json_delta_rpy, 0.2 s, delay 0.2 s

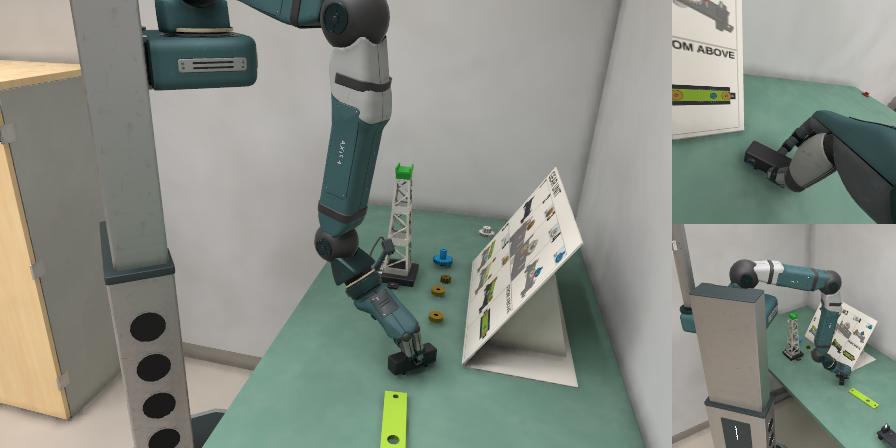R 310 -378 791, 37 2 -93, 6 -100 0, 10, tips 15 29 124, 16 63 125, 7 44 66. Base. Camera -127 -1017 1355, 38 84 -39, 91 -41 2

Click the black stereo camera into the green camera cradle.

{"arm": {"position": {"x": 11.7, "y": 11.5, "z": 33.5}, "rotation": {"roll": -3.8, "pitch": -2.1, "yaw": 2.2}, "grip": 0.00}}
